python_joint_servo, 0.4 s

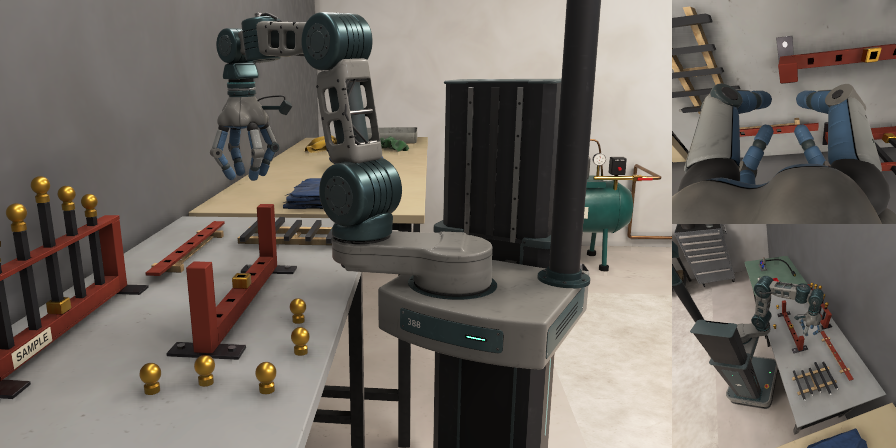R joints 70 31 3 93 -2 84 -74, 53 -490 225, 0 0 -100, 91 -42 0, 52, tips 0 -35 157, 35 0 157, 0 36 157, -36 0 158. Torso joints 533. Base. Camera 1034 429 452, -79 -55 -26, -57 82 -3
arm.servo_j([1.230, 0.539, 0.060, 1.626, -0.038, 1.459, -1.300])
arm.gripper.move(0.052)
arm.move_thumb(0.000, -0.035, 0.157)
arm.move_index(0.035, 0.000, 0.157)
arm.move_middle(0.000, 0.036, 0.157)
arm.move_ring(-0.036, 0.000, 0.158)
torso.move(0.533)
base.move(0.000, 0.000, 0.000)

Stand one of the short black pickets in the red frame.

arm.servo_j([1.289, 0.532, 0.152, 1.478, -0.077, 1.515, -1.234])
arm.gripper.move(0.053)
arm.move_thumb(0.000, -0.036, 0.157)
arm.move_ring(-0.036, 0.000, 0.157)
